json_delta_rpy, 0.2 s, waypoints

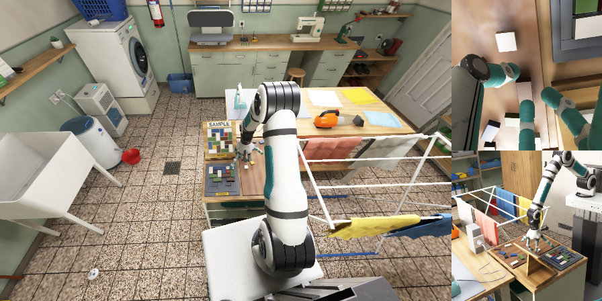R 582 -84 66, -1 0 -100, 96 27 0, 34, tips 0 -25 146, 112 -36 130, 14 20 147, -15 21 147, -113 -36 129. Base. Camera 17 168 885, 61 -15 -78, -24 -97 0

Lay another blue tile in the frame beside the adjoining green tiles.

{"arm": {"position": {"x": 42.6, "y": -44.8, "z": 0.0}, "rotation": {"roll": -0.2, "pitch": -0.4, "yaw": 14.0}, "thumb": {"thumb_x": 0.0, "thumb_y": 0.3, "thumb_z": 0.0}, "index": {"index_x": 0.4, "index_y": -0.2, "index_z": -0.2}, "middle": {"middle_x": -0.2, "middle_y": 0.1, "middle_z": -0.8}, "ring": {"ring_x": 0.3, "ring_y": -0.2, "ring_z": -0.1}, "little": {"little_x": -0.3, "little_y": 0.0, "little_z": -0.3}}, "base": {"forward": -0.3, "left": 0.1, "turn_left": 0.0}}
